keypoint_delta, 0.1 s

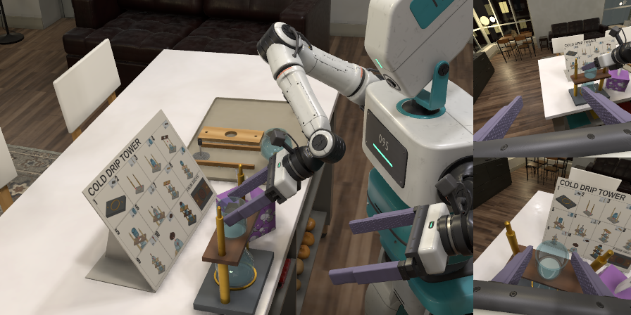R -45 832 1170, -79 61 8, 10 0 100, 83. L 160 706 855, -84 42 34, 37 0 93, 128. Base. Camera 1055, -2 52 86, 100 4 0

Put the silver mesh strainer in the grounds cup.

R519481499503505499501503499 L500500500500500500501500500
